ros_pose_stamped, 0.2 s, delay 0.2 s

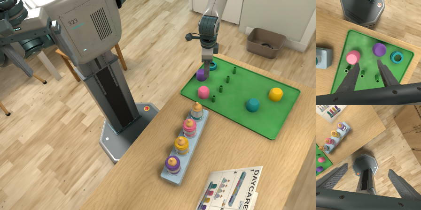R 339 -216 545, 0 0 -100, -50 -87 0, 128. L 419 359 122, 0 0 -100, -66 75 0, 56. Base. Camera 946 -227 998, -51 26 -82, 63 76 -14
right_pose: {position: {x: 0.3385, y: -0.2158, z: 0.5449}, orientation: {x: -0.966, y: 0.259, z: 0.000, w: 0.002}}
right_gripper: {position: 0.1280}
left_pose: {position: {x: 0.4191, y: 0.3595, z: 0.1215}, orientation: {x: -0.350, y: 0.937, z: -0.001, w: 0.002}}
left_gripper: {position: 0.0559}
base: {forward: 0.0000, left: 0.0000, turn_left: 0.000}

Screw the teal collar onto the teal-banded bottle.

right_pose: {position: {x: 0.3384, y: -0.2154, z: 0.5449}, orientation: {x: -0.966, y: 0.259, z: -0.001, w: 0.002}}
left_pose: {position: {x: 0.3828, y: 0.4203, z: 0.0996}, orientation: {x: -0.515, y: 0.857, z: -0.002, w: 0.000}}
base: {forward: 0.0001, left: -0.0001, turn_left: -0.001}
